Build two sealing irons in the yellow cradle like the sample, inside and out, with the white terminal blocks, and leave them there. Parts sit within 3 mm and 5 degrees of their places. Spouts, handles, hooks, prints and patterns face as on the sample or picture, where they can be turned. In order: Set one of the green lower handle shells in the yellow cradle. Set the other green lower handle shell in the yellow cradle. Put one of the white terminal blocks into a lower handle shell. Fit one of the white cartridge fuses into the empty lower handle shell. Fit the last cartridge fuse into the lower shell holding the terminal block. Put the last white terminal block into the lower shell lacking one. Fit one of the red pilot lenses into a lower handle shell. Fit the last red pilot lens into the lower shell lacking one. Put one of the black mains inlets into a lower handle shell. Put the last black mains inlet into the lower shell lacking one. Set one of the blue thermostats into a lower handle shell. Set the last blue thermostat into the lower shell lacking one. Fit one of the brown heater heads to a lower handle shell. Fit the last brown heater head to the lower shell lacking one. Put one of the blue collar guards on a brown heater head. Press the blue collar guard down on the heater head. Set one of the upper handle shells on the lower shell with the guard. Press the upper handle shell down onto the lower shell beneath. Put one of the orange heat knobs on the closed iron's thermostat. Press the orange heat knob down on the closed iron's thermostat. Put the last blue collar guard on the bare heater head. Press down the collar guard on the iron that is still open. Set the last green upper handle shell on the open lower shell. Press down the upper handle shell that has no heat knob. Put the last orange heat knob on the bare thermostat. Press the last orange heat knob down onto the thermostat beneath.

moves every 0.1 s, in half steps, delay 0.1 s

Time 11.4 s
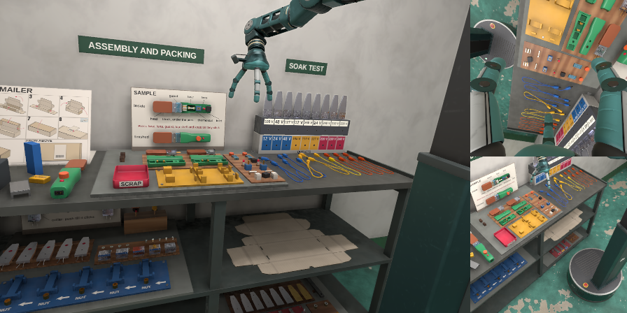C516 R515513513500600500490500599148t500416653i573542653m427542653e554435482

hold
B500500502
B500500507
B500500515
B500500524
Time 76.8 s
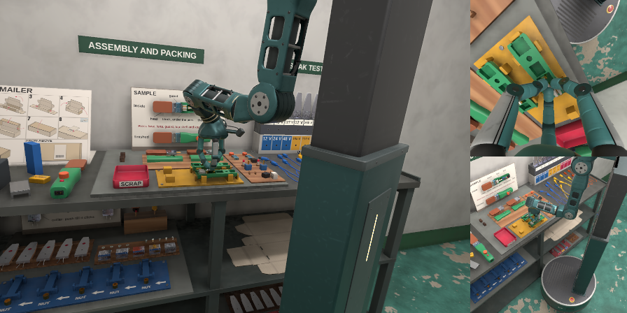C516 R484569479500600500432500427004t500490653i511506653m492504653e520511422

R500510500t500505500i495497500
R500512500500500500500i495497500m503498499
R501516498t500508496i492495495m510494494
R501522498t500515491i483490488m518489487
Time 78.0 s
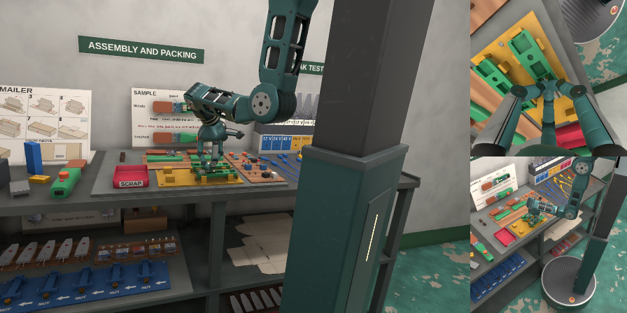C516 R484571479500600501434501425000t500495652i506503652m495503652e521511421

R502488496
R502482496
R501484498
hold
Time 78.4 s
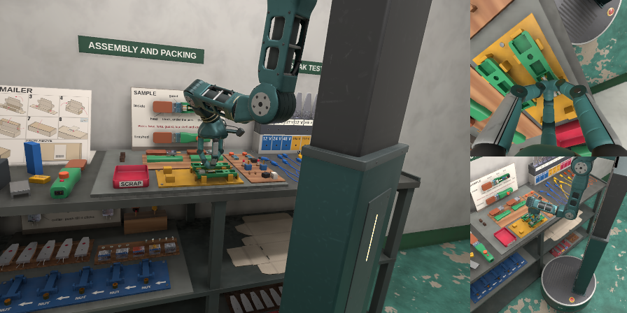C516 R484569478500600500434500425000t500494652i506503652m495503652e521511421

hold
hold
hold
R515498505500504500500t500528479i468481469m534480467
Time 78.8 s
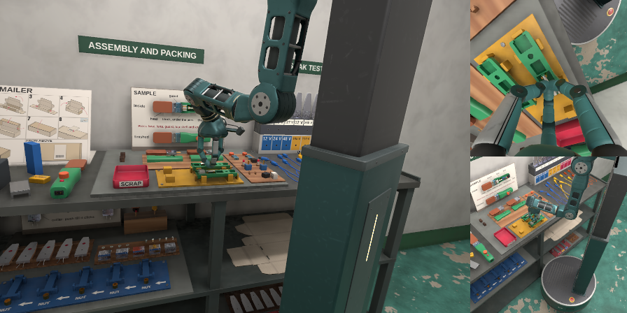C516 R484568479500600500434500425000t500494652i506503652m495503652e521511421

R535496509500508500500t500517486i478487480m523487479
R564496518500516500500t500494496i501501495m499500494
R588494529500524500500t500479500i518510501m481511500
R602494533500530500500t500478502i520511502m479512502
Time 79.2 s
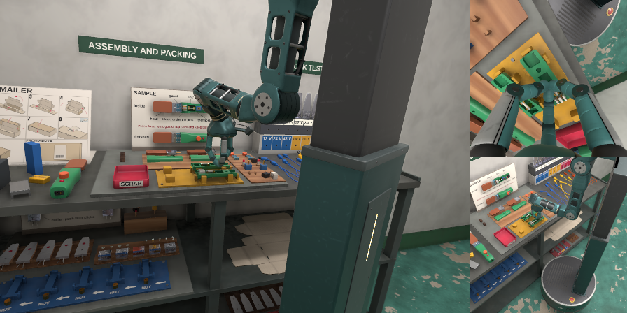C516 R493568481500600500428500431000t500491649i507504649m493504649e523511420

R608496533500532500500m483510503
R610498534501532498500i507504501m493504501
R607498535501530498500
R607500535501528498500
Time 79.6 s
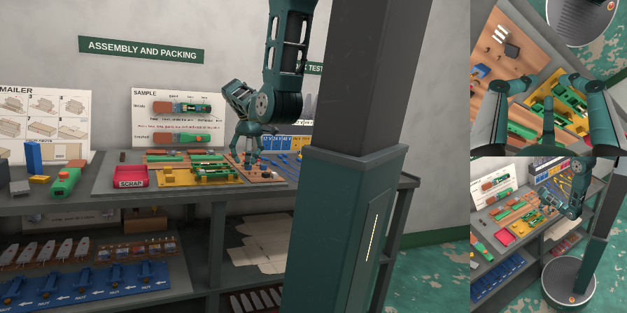C516 R516567488499600499414499449042t500471652i525514652m475514652e524511418

R607506535501526498500t500501500
R596514530501522498500
R582520528501518498500
R552524517501510498500t500501500i499500500m501499500
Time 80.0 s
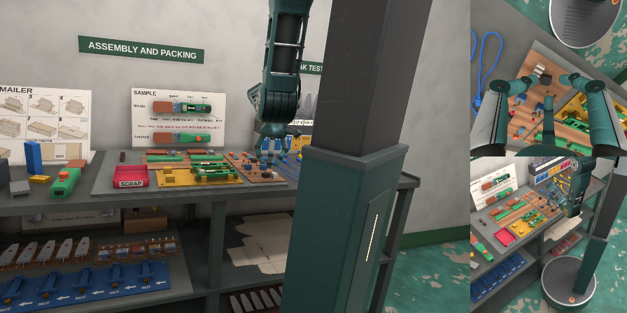C516 R539569496499600500406499466041t500472652i525514652m475514652e524511424

R523524508501504498500
R504516502
hold
hold
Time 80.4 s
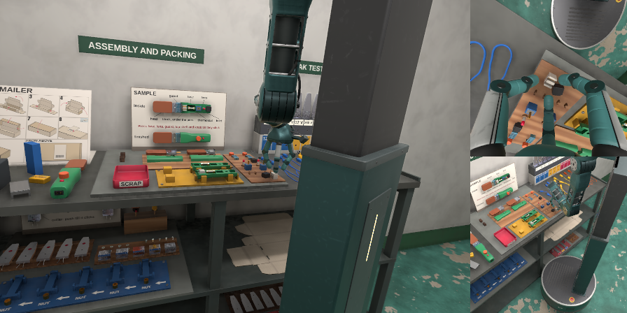C516 R542573497499600500405499468039t500472652i524514652m476514652e524511425

R500500500
R500502500
R500510500
R500520500
R500524500
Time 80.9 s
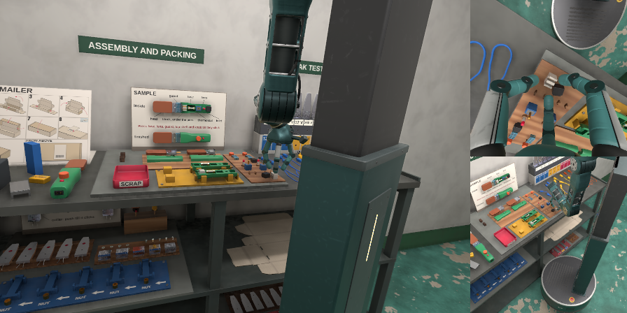C516 R542573497500600500405500468039t500472652i524514652m476514652e524511425

R500522500
hold
R500504500
hold
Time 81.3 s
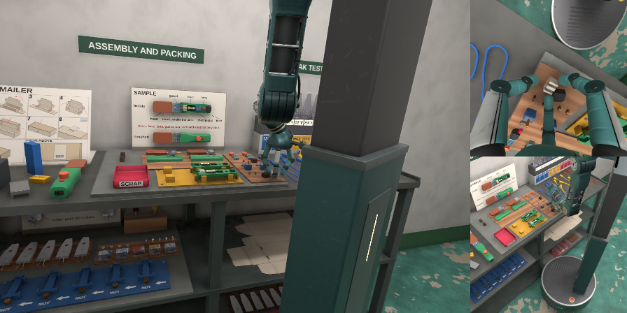C516 R542578497500600500405500468039t500472652i524514652m476514652e524511426

hold
Rt500508500i493496500m507496500
Rt500511502
Rt500512501
Rt500511500i497498500
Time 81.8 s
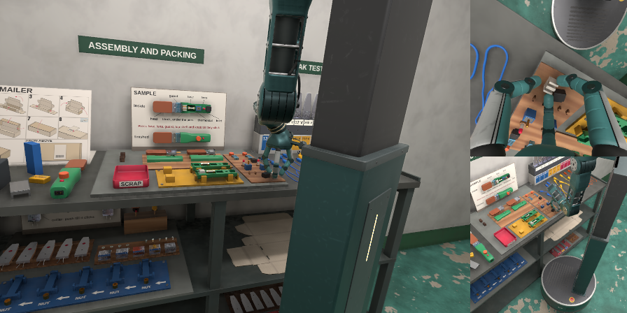C516 R542578497500600500405500468026t500481654i519511653m481511653e524511426

Rt500507499i495497500m504498500
Ri493496499m506497499
Rt500504499i492495498m507496499
Rt500505497i491495496m508495497
